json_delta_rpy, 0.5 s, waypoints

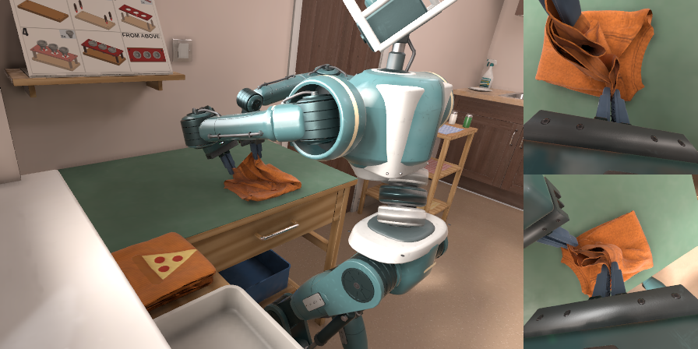R 408 88 126, 16 -34 -93, -26 -92 29, 4. L 488 129 49, -40 -29 -87, 3 94 -33, 4. Base. Camera -417 781 516, 69 -60 -39, -63 -77 7

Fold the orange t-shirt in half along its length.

{"right": {"position": {"x": 2.2, "y": 0.1, "z": -1.1}, "rotation": {"roll": -0.9, "pitch": -0.1, "yaw": 0.0}, "grip": 0.00}, "left": {"position": {"x": -0.3, "y": 1.3, "z": -2.8}, "rotation": {"roll": -0.8, "pitch": 0.6, "yaw": -0.1}, "grip": 0.06}, "base": {"forward": 0.0, "left": 0.1, "turn_left": 0.0}}
